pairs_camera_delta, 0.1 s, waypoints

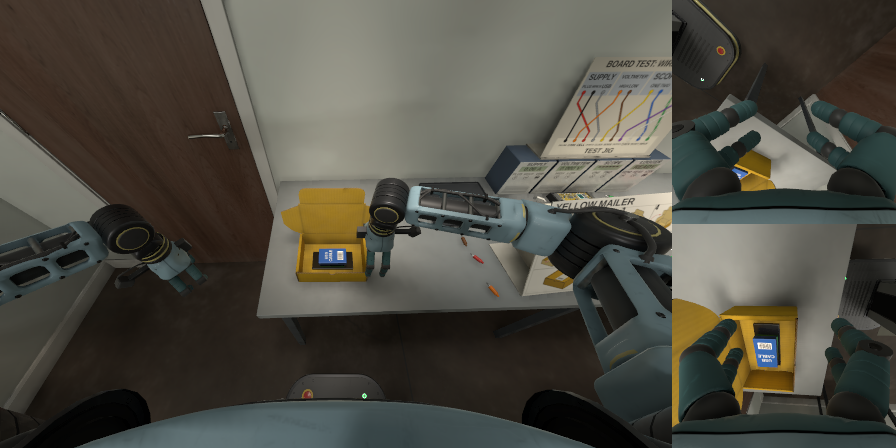R 101 78 608, 0 54 84, 0 84 -54, 98, tips 19 -57 131, 19 57 131, -19 57 131, -19 -57 131. L -364 130 568, 0 55 83, -71 -58 39, 49, tips 19 33 116, 19 -32 116, -19 -33 116, -19 33 116. Base. Head 0 52. Camera 1453, 0 -61 -79

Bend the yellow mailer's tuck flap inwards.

R: position x=+0 y=+0 z=+1 rotation rx=+0.3 ry=+0.4 rz=+0.3 grip=+1 thumb thumb_x=+0 thumb_y=+0 thumb_z=+0 index index_x=+0 index_y=+0 index_z=+0 middle middle_x=+0 middle_y=+0 middle_z=+0 ring ring_x=+0 ring_y=+0 ring_z=+0 | L: position x=+1 y=+0 z=+0 rotation rx=+0.0 ry=-0.1 rz=+0.1 grip=+22 thumb thumb_x=+0 thumb_y=+16 thumb_z=+12 index index_x=+0 index_y=-16 index_z=+12 middle middle_x=+0 middle_y=-15 middle_z=+12 ring ring_x=+0 ring_y=+15 ring_z=+12 | base forward=+0 left=-1 turn_left=+0.0 | head pan=+0.9 tilt=+0.0
